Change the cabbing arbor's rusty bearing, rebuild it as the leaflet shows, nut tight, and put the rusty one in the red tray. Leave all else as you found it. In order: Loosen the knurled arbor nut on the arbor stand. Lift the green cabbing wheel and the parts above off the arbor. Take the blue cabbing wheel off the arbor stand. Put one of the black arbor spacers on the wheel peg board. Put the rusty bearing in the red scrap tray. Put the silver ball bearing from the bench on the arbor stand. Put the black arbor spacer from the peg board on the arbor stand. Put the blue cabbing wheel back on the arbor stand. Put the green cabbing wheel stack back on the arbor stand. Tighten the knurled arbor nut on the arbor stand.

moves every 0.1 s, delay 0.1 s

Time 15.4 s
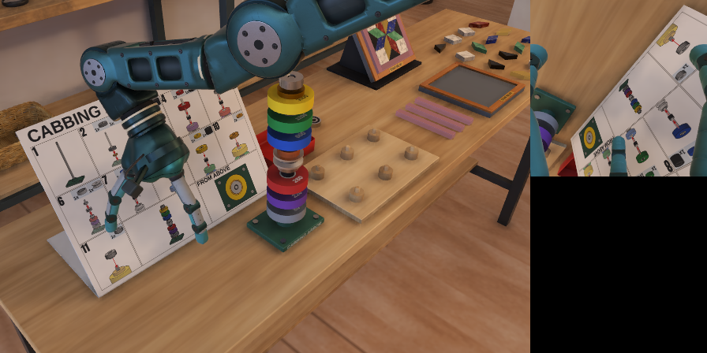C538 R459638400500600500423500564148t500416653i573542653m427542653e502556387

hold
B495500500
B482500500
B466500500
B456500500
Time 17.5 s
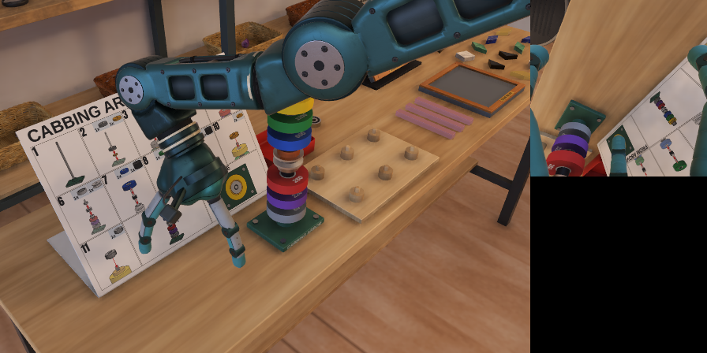C538 R474637389501600503426499567144t500419653i569540653m431540653e517556374

R488488522516523500500t500509500i491495500m509495500
R484481525518527502500t500506500i491495500m509495500
R482474524518529505500t500505500i491495500m509495500
R484468521517530507500t500505500i491495500m509495500
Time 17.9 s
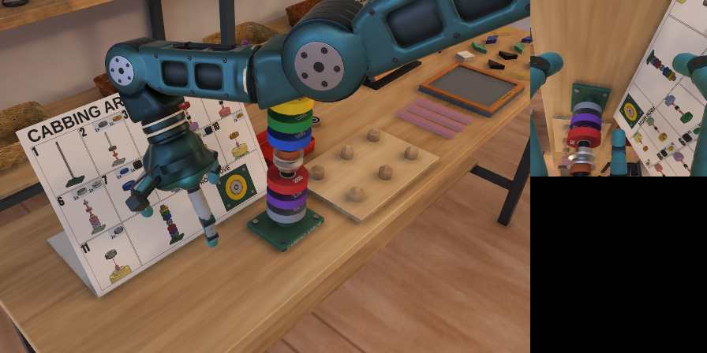C538 R469631398505597525452481586117t500431653i557533653m443533653e517557374

R485464519516530510500t500507500i491495500m509495500
R486460515514530512500t500508500i491495500m509495500
R488459512512530514500t500508500i490494500m510494500
R491456508509530516500t500508500i490494500m510494500
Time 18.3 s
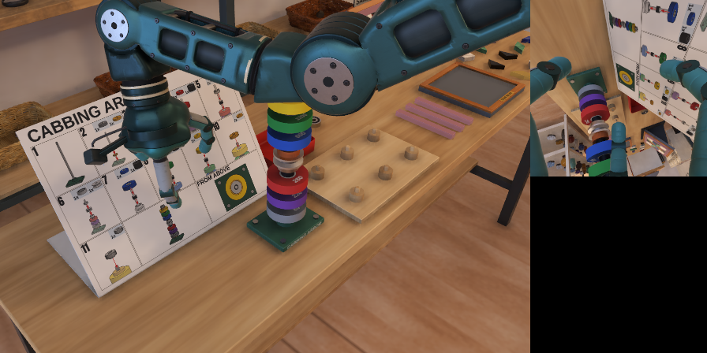C538 R463616406507590542495458591095t500440653i546527653m454527653e519560372

R495456504507530517500t500508500i490494500m510494500
R499455499504530519500t500508500i489494500m511494500
R504456496502529520500t500509500i494497500m506497500
R510458497499529520500t500512500i495497500m505497500
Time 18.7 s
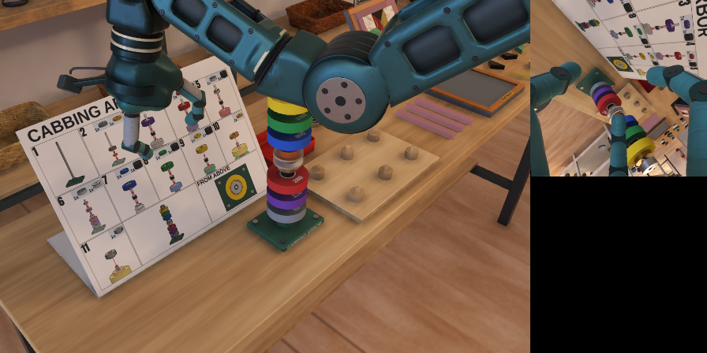C538 R461597407503588548543456579069t500450653i534520653m466520653e522564371

R517461501497529520500t500512500i496498500m504498500
R526468511495530518500t500504499i494497498m506497498
R534474521494530516500t500514495i480488492m520488492
R539482529493530514500t500502500i499499500m501499500
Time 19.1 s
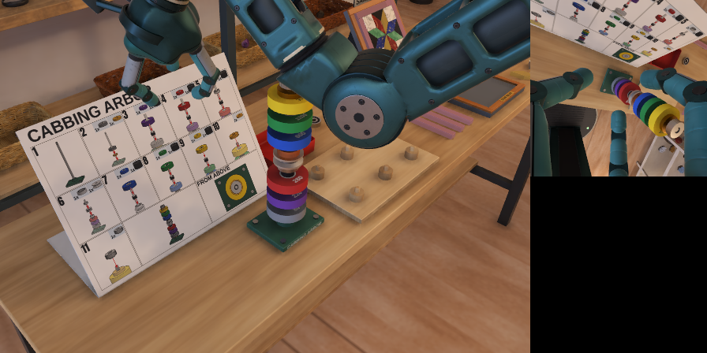C538 R469583409498590543581476554052t500462652i528516652m472516652e528570371

R541487532492529511500t500511498i491495497m509495497
R543494533491528509500t500497502i510506503m490506503
R544499532490528507500t500498501
R544505531489528504500
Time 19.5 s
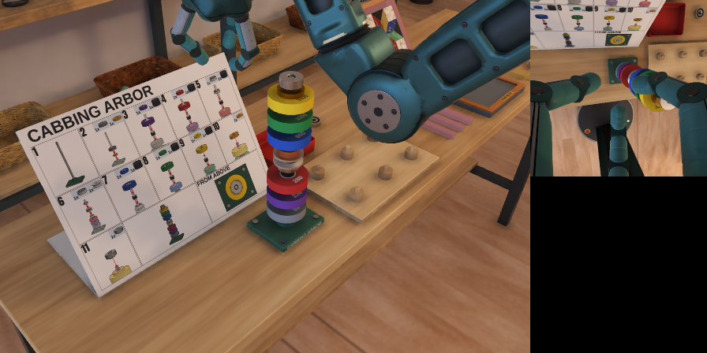C538 R487578421498594533598495518041t500469651i524514651m476514651e537573378

R544508529487527503500m496502501
R542512523485527503500
R538512516485526503500
R526511506486520503500
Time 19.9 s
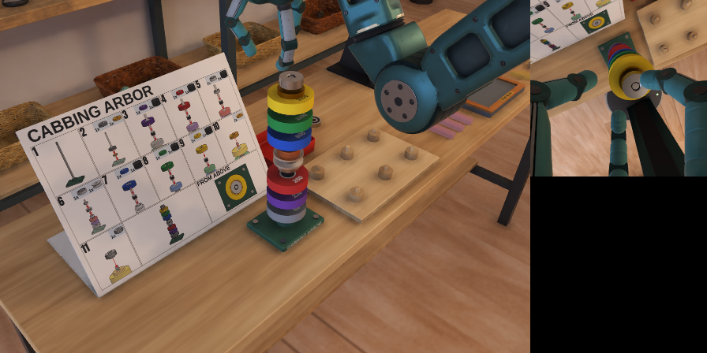C538 R504582431502599513598501479051t500466652i529517652m471517652e547575386

R514508498489514503500
R505505496494507501500
R500502497498502500500
R499500499
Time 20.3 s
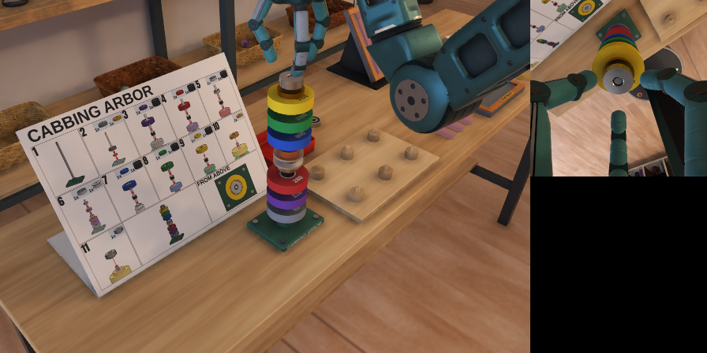C538 R510585430500600500593500463051t500466652i529517652m470517652e552576387

R500500500500500500500
R500501501500501500500t500501500i499499500m502499500
R500506501500505500500t500505499i495497499m506497499
R500512500500510500500t500501500i499499500m501499500
